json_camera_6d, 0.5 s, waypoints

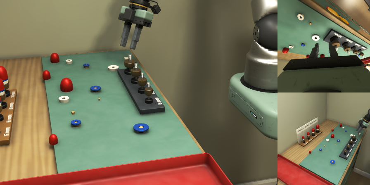R -35 -164 1512, -27 96 9, 75 27 -61, 33. Camera 1435, -1 -91 -41
{"arm": {"position": [-0.035, -0.164, 1.512], "rotation": [0.609, 0.095, 0.787, 0.747, 0.266, -0.610], "gripper": 0.033}}

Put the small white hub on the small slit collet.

{"arm": {"position": [-0.044, -0.156, 1.612], "rotation": [0.665, -0.288, 0.689, 0.747, 0.265, -0.610], "gripper": 0.033}}
